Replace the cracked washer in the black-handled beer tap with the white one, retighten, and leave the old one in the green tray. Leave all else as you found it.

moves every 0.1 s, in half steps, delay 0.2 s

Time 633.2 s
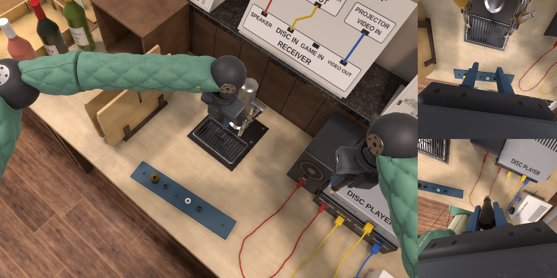C562 R587670311500600500599500490027e612662197 L524705371499600499578500437039e395659361

L593494550
L571526538
L544554523
L518564513
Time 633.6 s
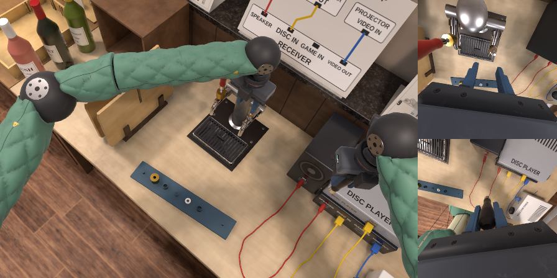C562 R587670311500600500599500490027e612661197 L545702381499600499577500436039e421661352

L503556505
L496542499
L497530497
L499516496
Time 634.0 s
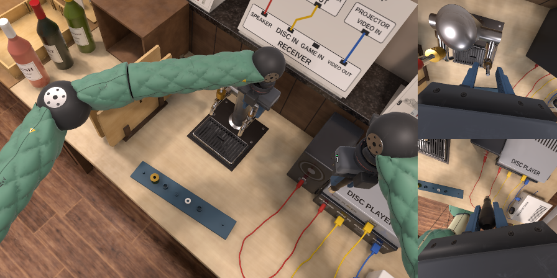C562 R587670312500600500599500490027e612661197 L547714383500600500577500436039e423667352

L499504498
hold
hold
hold
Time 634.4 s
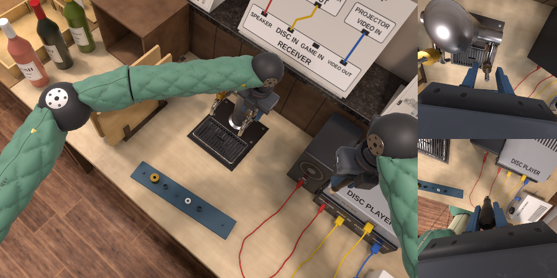C562 R587670311500600500599500490027e612662197 L548717383500600500577500436039e423668353

hold
L497496497500500500476
hold
hold
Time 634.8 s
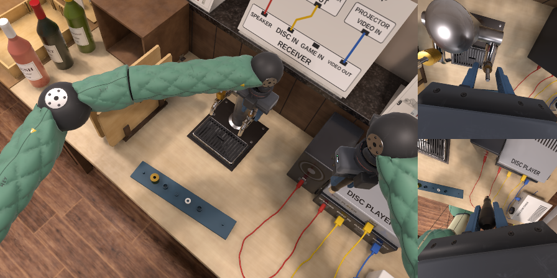C562 R587670311500600500599500490027e612661197 L547717383500600500577500436033e423668353

L498496500500500500495
hold
hold
L497484497
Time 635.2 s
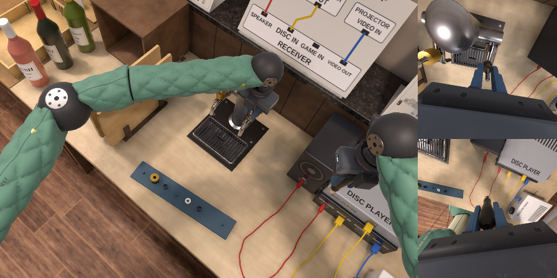C562 R587670311500600500599500490027e612661197 L548717383500600500577500436018e424668352

L497462497
L497444497
L495436497
L491436496
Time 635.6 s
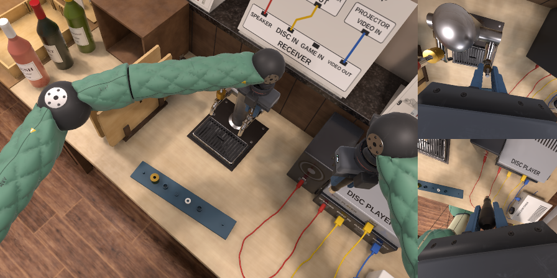C562 R587670311500600500599500490027e612661197 L548712383500600500577500436018e424667352

L481438493
L462452489e485480501
L436466482e455482516
L413476479
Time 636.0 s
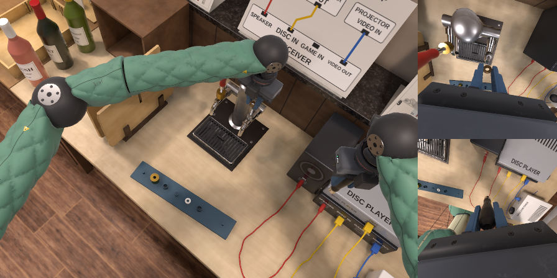C562 R587670311500600500599500490027e612661197 L544699382500600500577501436018e421659351

L394480478
L385480490
L381484508
L384488529
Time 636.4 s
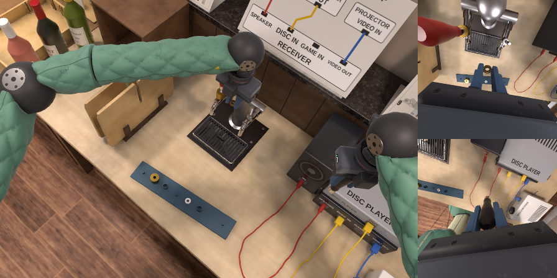C562 R587670311500600500599500490027e612661197 L525695379500600501577501436018e400655358

L389492549e419510519
L396496561e431508514
L399496566
L399498566
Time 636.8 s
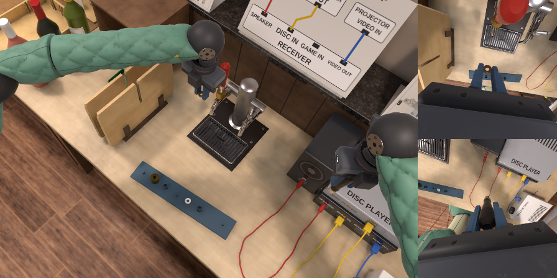C562 R587670311500600500599500490027e612662197 L503694388500600500577500436018e379655362

L401498566
L401496568
L401496568
L401498568e446512501
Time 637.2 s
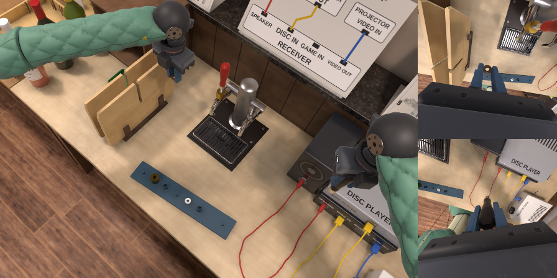C562 R587670311500600500599500490027e612662197 L483694402500600500577500436018e363658364

L401498566
L401496566
L399496566
L401500568
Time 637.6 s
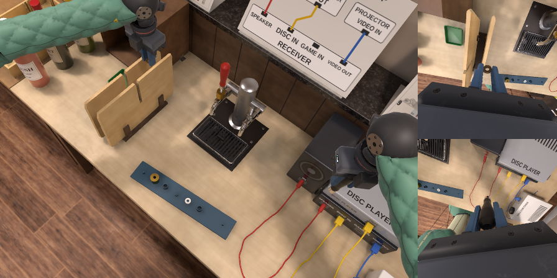C562 R587670311500600500599500490027e612662197 L463694416500600500577500436018e349660363

L401504568
L408522564e471520501
L415544562
L436570552
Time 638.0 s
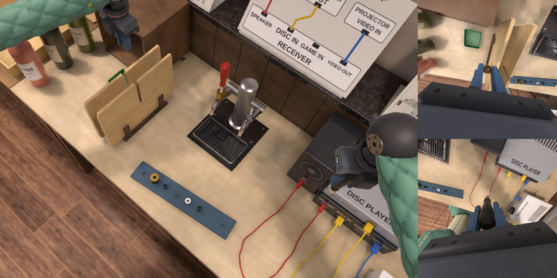C562 R587670311500600500599500490027e612662197 L446695429500600500577500436018e340662363

L455592542
L477588525
L489572512
L497544503
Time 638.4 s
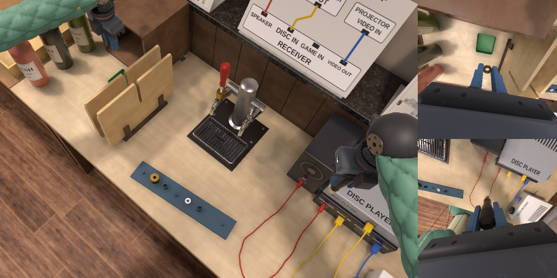C562 R587670311500600500599500490027e612662197 L434711439500600500577500436018e333669363

L498516500
hold
hold
hold
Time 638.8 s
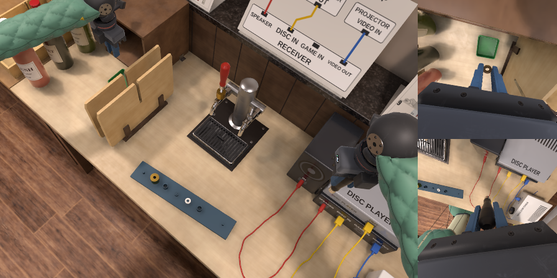C562 R587670311500600500599500490027e612662197 L434719440500600500577501436018e332674364

L496524499
L492550498e509526506
L490576498e508536508
L490580498e508538508
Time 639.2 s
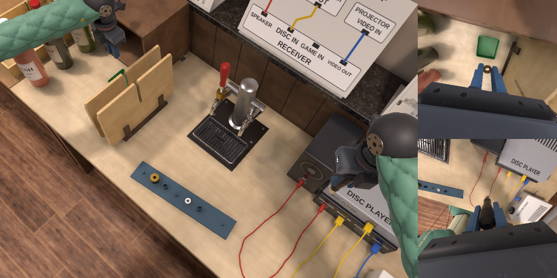C562 R587670311500600500599500490027e612662197 L433724440499600500577500436018e331676364

L494586499
L494582499
L497582497
L497580497
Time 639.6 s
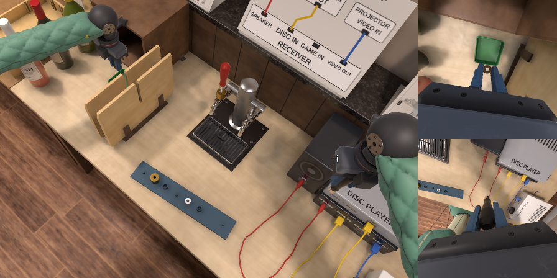C562 R587670311500600500599500490027e612662197 L433740440500600500577500436018e330681364

L499578498
L498574500
L499556498
L496540499
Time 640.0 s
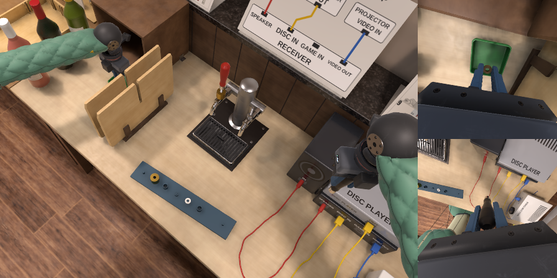C562 R587670311500600500599500490027e612662197 L432758440499600500577500436018e330692365

L497518497
hold
hold
L498496500
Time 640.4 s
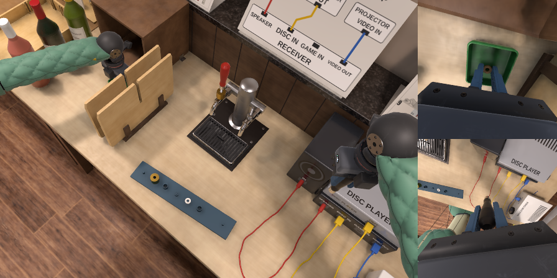C562 R587670311500600500599500490027e612662197 L432764440500600500577500436018e330695365

hold
hold
L498498500500500500514
hold
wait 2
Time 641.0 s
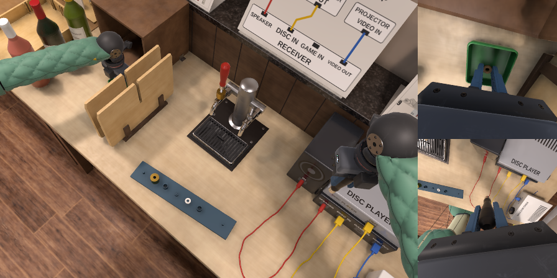C562 R587670311500600500599500490027e612662197 L432764440499600500577500436024e330695365

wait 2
L497482497
L497456497
L497428497
L497412495e512462501
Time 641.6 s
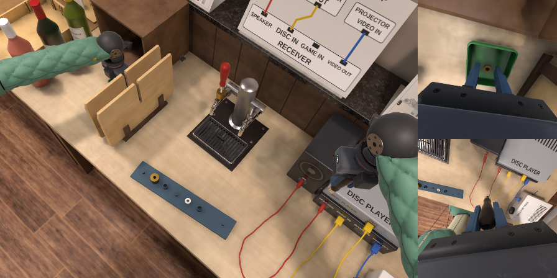C562 R587670311500600500599500490027e612662197 L432762440499600500577500436032e330693365

L495402495
L492394492
L490388489
L488386489
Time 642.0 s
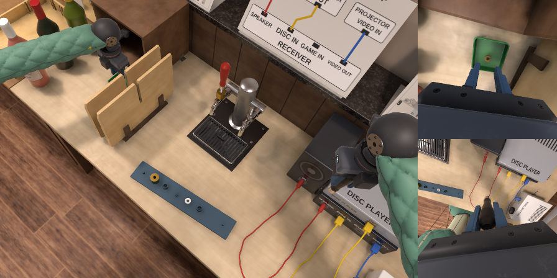C562 R587670311500600500599500490027e612662197 L432744439500600500577501436032e328684364

L488384489
L488382489e512450495
L492382482
L496388472
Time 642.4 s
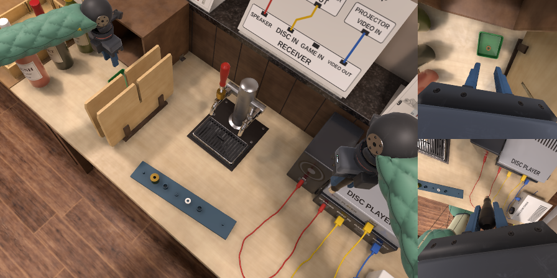C562 R587670311500600500599500490027e612662197 L430722438500600500577500436032e327674362

L509400455500498500500
L524416434
L539446417498496500500
L550470405498496500500e518482500
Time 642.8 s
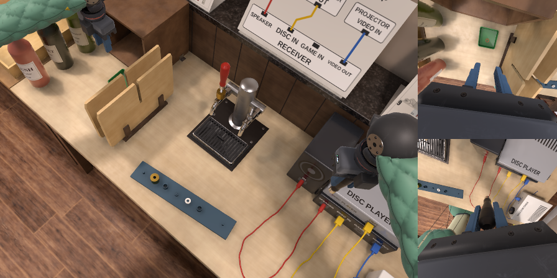C562 R587670311500600500599500490027e612662197 L430702432500600500577501436032e327666361

L555490400500496500500e520484501
L558498397500496500500
L558500399500494500500
L558502399498494500500
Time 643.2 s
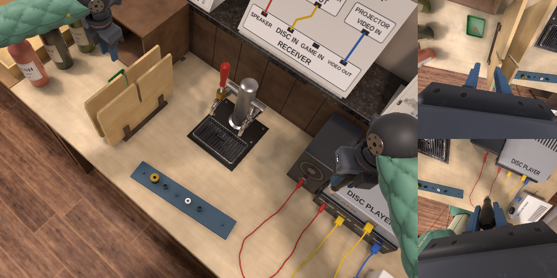C562 R587670311500600500599500490027e612662197 L441695412499600501579501439032e328660359

L555500402
L555500400499496498500
L558502399500496498500e546488507
L558504399500494500500
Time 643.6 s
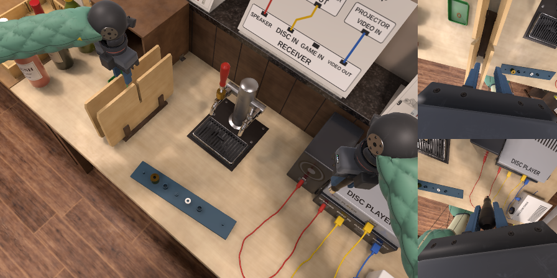C562 R587670311500600500599500490027e612662197 L454695392499600500581501441032e333659360

L557508401
L557516403498496500500
L556526407e559502510
L554536412498496500500e563506511
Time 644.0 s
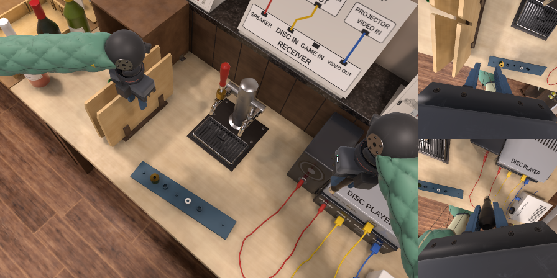C562 R587670311500600500599500490027e612662197 L465697374499600501583501444032e340656361

L553548416e565512512
L552560420e565522514
L552570424500500498500e569526513
L549574434
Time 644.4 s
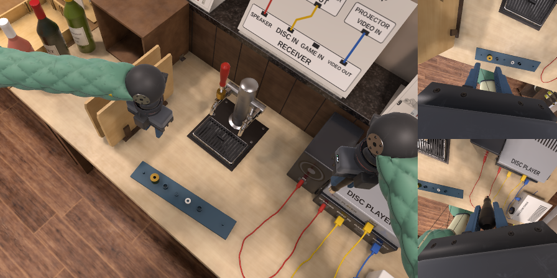C562 R587670311500600500599500490027e612662197 L478706354499600500584501446032e354656363

L546580437
L546584439
L543582441
L546582439e575540506
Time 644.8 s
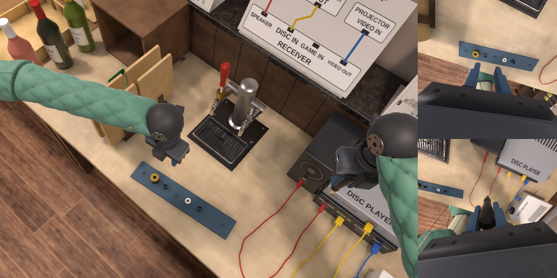C562 R587670311500600500599500490027e612662197 L487720342500600500584500446032e363661365

L543586441
L537588449
L526584463
L511566482
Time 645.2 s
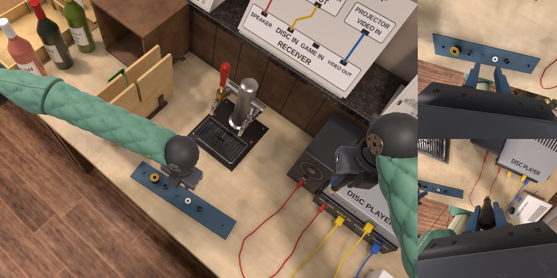C562 R587670311500600500599500490027e612662197 L497738330500600500584500446032e377668366

L499538494
L497516497
hold
hold
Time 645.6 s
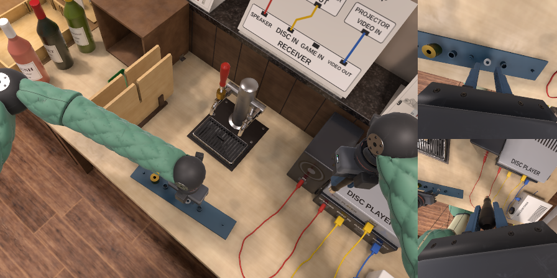C562 R587670312500600500599500490027e612662197 L500753325500600500584500446032e383676367

hold
hold
L498518500
L498538501
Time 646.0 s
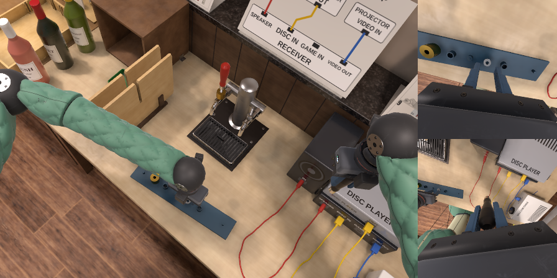C562 R587670311500600500599500490027e612662197 L501753325500600500584500446032e383677367

L498542501e514526501
L498532501
L499516498
hold
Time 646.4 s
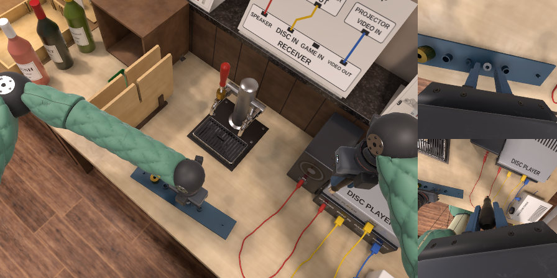C562 R587670312500600500599500490027e612661197 L501760325500600500584500446032e384680367

hold
hold
L496498499500500500482
hold
L496496499
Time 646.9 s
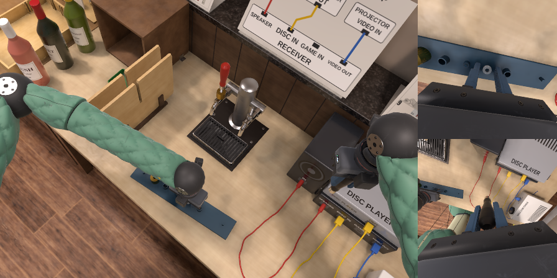C562 R587670311500600500599500490027e612662197 L501762325500600500584500446032e384681367

hold
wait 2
L498498500500500500495
hold
L499484498
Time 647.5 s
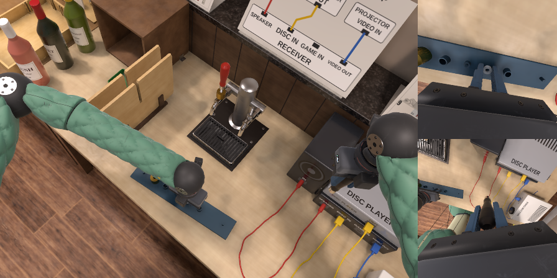C562 R587670311500600500599500490027e612662197 L500761325500600500584500446018e384681367

L499460498
L500436500
L503422505
L511420515
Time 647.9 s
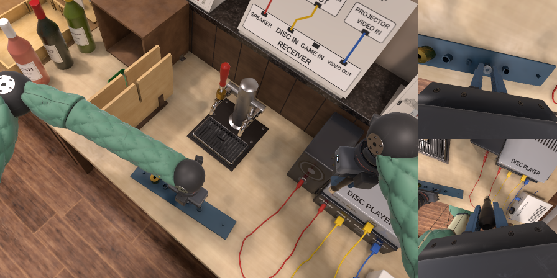C562 R587670311500600500599500490027e612662197 L501755325500600500584500446018e383677367

L519422525500502500500
L528428538500504500500e521472491
L538430548500504500500
L544430554500504500500
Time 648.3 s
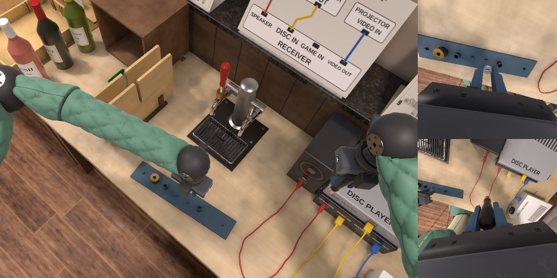C562 R587670311500600500599500490027e612662197 L505740331500600500583500445018e384670365

L547426559500504500500
L550420564500504498500
L548424563502504499500
L552420566502506499500
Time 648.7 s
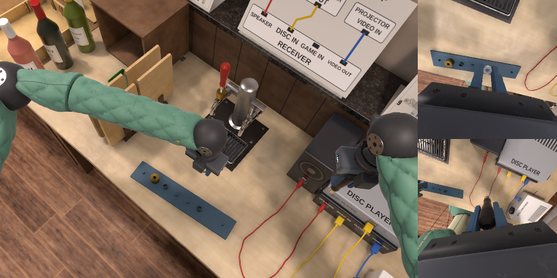C562 R587670311500600500599500490027e612662197 L515725343499600499582500443018e390665363

L550422564e561478480
L550426564500504500500e561480478
L552428564500506498500
L555436569
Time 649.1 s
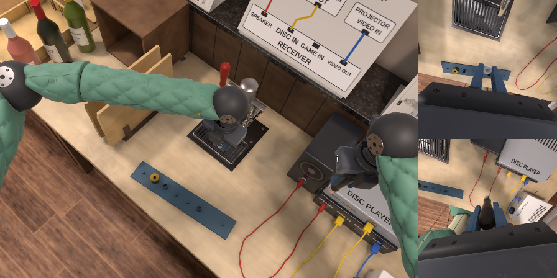C562 R587670311500600500599500490027e612662197 L526710357499600499580500440018e399659359

L558448574502504499500
L563462579502504500500
L565482580502504500500
L555498571
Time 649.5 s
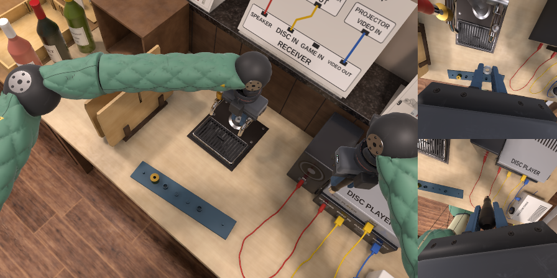C562 R587670311500600500599500490027e612662197 L538699372500600499578500437018e413657354

L538514548502502499500
L516516527502502499500
L504510509
hold
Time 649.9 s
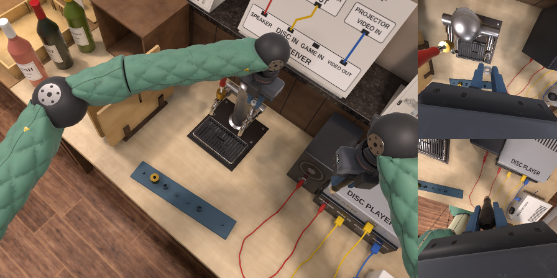C562 R587670311500600500599500490027e612661197 L548701383499600499577500436018e425660350

hold
hold
hold
hold
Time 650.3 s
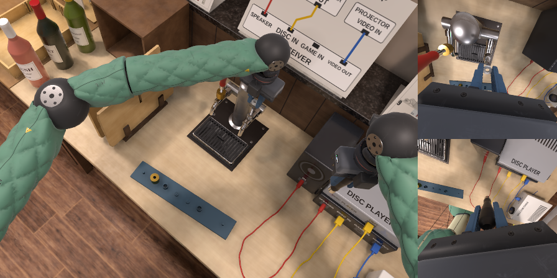C562 R587670311500600500599500490027e612662197 L547701383500600500576500436018e425660350

L497498497
L497498497
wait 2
L499510498
L498522500
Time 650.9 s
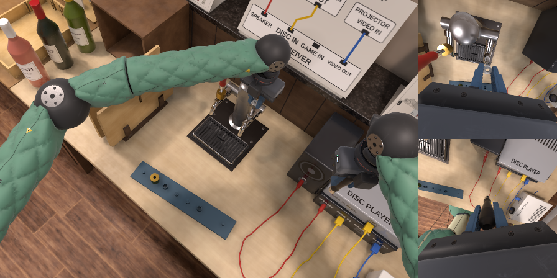C562 R587670311500600500599500490027e612662197 L548701383500600500577500436018e425661350

L496528499
L496522499
L497518497
L497516497
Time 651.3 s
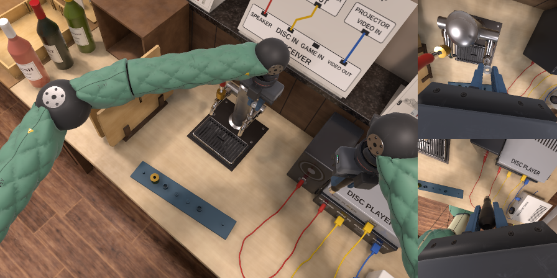C562 R587670311500600500599500490027e612662197 L548705383500600500577500436018e425663350

L497520497
L497524497
L496528499
L496526499
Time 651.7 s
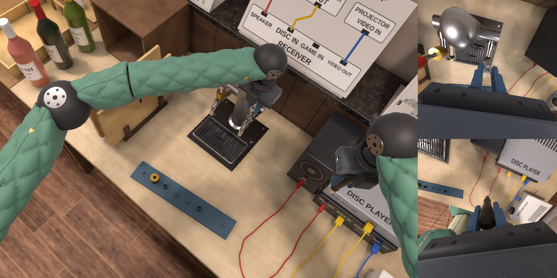C562 R587670311500600500599500490027e612662197 L548710383500600500577500436018e424665351

L497522497
L497516497
hold
hold
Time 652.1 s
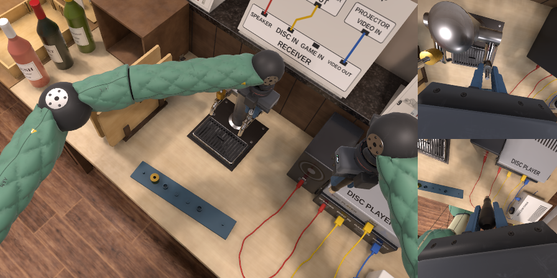C562 R587670311500600500599500490027e612662197 L548716383500600500577500436018e424668352

L499496498
hold
L497498497500500500524
hold
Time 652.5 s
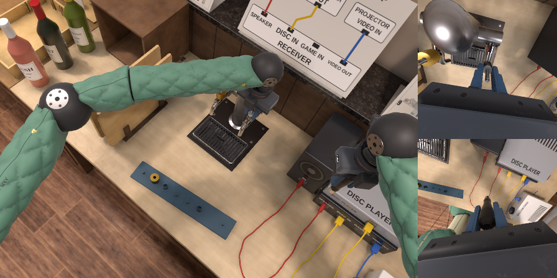C562 R587670311500600500599500490027e612662197 L548717383500600500577500436018e424669352

hold
hold
L499492498
L499470498
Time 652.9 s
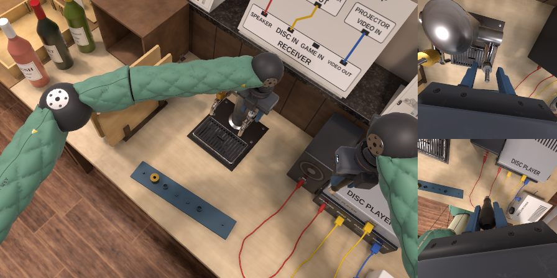C562 R587670311500600500599500490027e612662197 L548717383500600500577500436042e424669352

L497446497
L493426496
L485424492e514470483
L464440481e486472499
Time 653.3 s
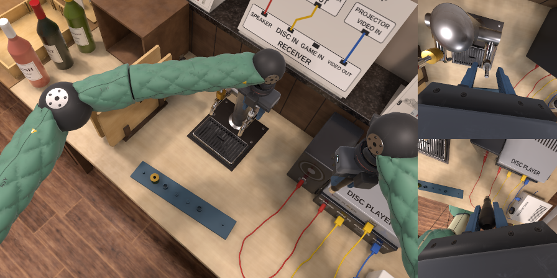C562 R587670311500600500599500490027e612662197 L548712383500600500577500436042e424666352

L438466468
L415492459
L405506452
L401524449500498500500
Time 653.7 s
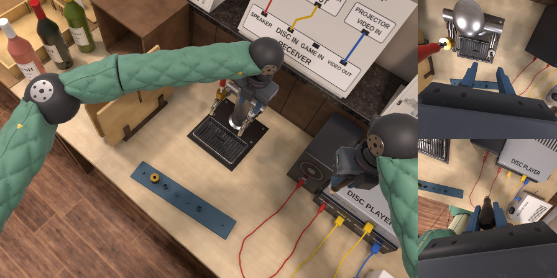C562 R587670311500600500599500490027e612662197 L542701380500600500577500436042e417659353

L406536448500496500500
L409548451498494500500
L413554452498494501500
L412560454498494501500e431526520
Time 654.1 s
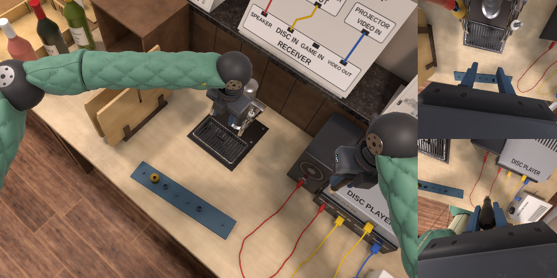C562 R587670311500600500599500490027e612662197 L521706369500600501578500437042e391660362

L414560454
L414560454500494500500
L414562454500494500500
L416560455498494500500
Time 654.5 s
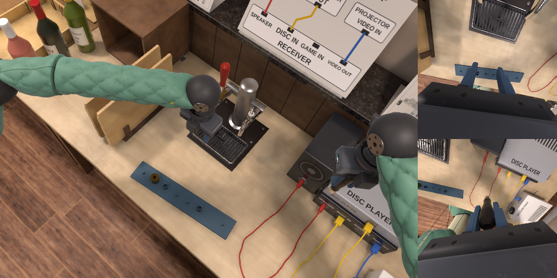C562 R587670311500600500599500490027e612662197 L503719360500600500580500440042e374664365

L414560454498494501500
L416558455500494502500
L418560457500494500500e444530503
L429570462e452534503
